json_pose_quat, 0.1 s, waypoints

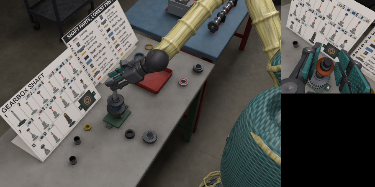R 689 154 255, 66 39 -64, 51 -86 1, 39. Base. Camera 48 746 1223, 41 -49 -77, -77 -64 0
{"arm": {"position": [0.689, 0.154, 0.255], "rotation": [0.110, -0.873, -0.242, -0.409], "gripper": 0.039}, "base": [0.000, 0.000, 0.000]}

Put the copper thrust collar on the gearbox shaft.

{"arm": {"position": [0.689, 0.154, 0.176], "rotation": [0.111, -0.873, -0.242, -0.408], "gripper": 0.023}}
